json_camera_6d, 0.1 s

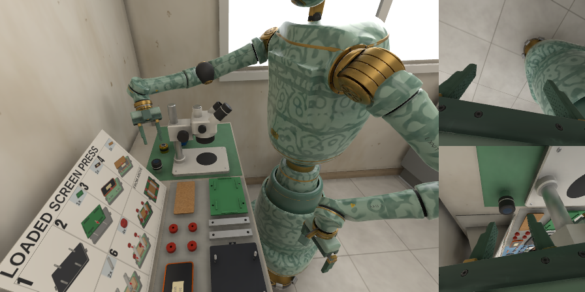R -263 -25 844, 26 96 4, 91 -26 32, 49. L 322 361 726, 2 82 57, -25 -55 80, 110. Base. Camera 1340, -2 -82 -57
{"right": {"position": [-0.263, -0.025, 0.844], "rotation": [-0.321, 0.046, 0.946, 0.911, -0.258, 0.322], "gripper": 0.049}, "left": {"position": [0.322, 0.361, 0.726], "rotation": [-0.967, 0.159, -0.197, -0.252, -0.548, 0.798], "gripper": 0.110}, "base": [0.000, 0.000, 0.000]}

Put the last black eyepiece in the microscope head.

{"right": {"position": [-0.261, 0.007, 0.844], "rotation": [-0.310, 0.044, 0.950, 0.920, -0.237, 0.312], "gripper": 0.049}, "left": {"position": [0.323, 0.361, 0.726], "rotation": [-0.967, 0.158, -0.197, -0.252, -0.548, 0.797], "gripper": 0.110}, "base": [0.000, 0.000, 0.000]}
